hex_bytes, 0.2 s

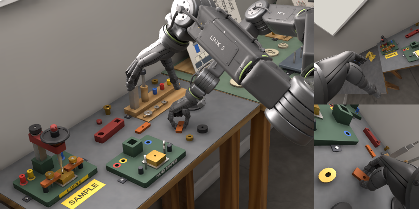R 14 998 1573, 0 100 0, -98 0 21, 18, tips 13 24 104, 20 54 105, 5 54 105, -8 34 54, -18 33 49. L -41 538 1023, 0 100 0, 97 0 -26, 81, tips 13 10 103, 18 -89 104, 3 -90 105, -11 -90 102, -24 -88 86. Base. Camera 1010, -3 50 87, 100 7 0

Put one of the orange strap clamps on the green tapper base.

8218067DB800800800F7C8078207F67FF7F27F88007EB7F98008007F180B8007EF800800800800800800000800800800800800800800800800800800800800800800800800800
